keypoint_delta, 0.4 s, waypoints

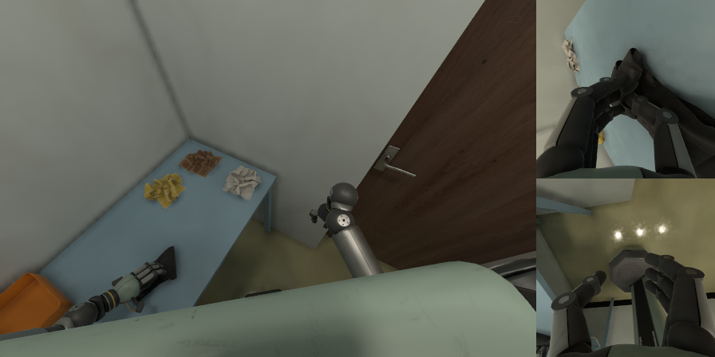R 219 722 293, 0 100 2, 85 1 -52, 57, tips 0 -38 145, 23 36 147, 0 36 147, -23 36 147. L -422 821 147, 47 62 63, -38 79 -49, 2, tips 0 7 143, 23 -7 145, 0 -13 147, -23 -6 145. Base. Head -9 54. Camera 1658, 0 81 58, 100 0 0

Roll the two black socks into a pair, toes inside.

R500500501496500501503500495t500500500i500501500m500500500r500500500 L505494502490511492487520490t500495498i500502499m500507498r500500500 B500500500
